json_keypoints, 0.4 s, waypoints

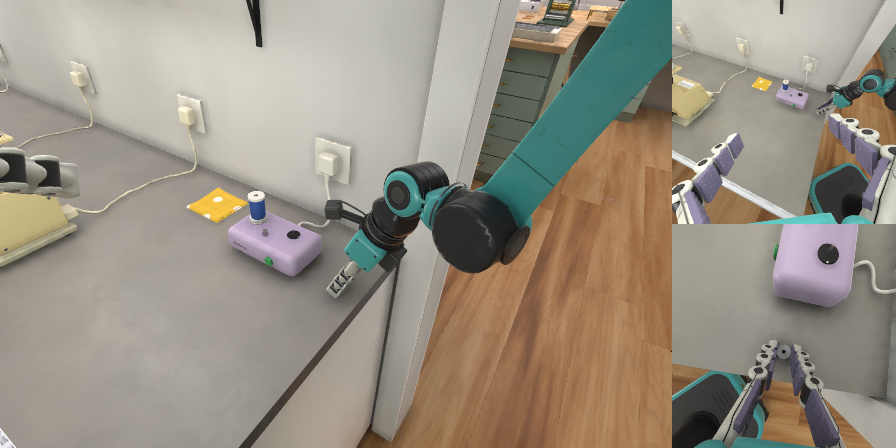R 557 127 754, 30 29 -91, 70 -72 0, 19. L 367 442 1084, 73 -35 -58, -26 -94 24, 116. Camera 75 251 1246, 79 -18 -59, -20 -98 3
{"right": {"points": [520.2, 92.5, 862.4, 543.0, 141.3, 753.4, 570.1, 113.4, 753.6]}, "left": {"points": [279.2, 483.8, 1153.3, 349.7, 378.0, 1100.0, 384.9, 505.3, 1067.4]}}

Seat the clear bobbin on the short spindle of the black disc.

{"right": {"points": [524.2, 94.8, 888.7, 553.6, 136.7, 779.8, 567.5, 122.4, 779.8]}, "left": {"points": [279.0, 483.7, 1153.4, 349.6, 377.9, 1100.0, 384.8, 505.2, 1067.5]}}
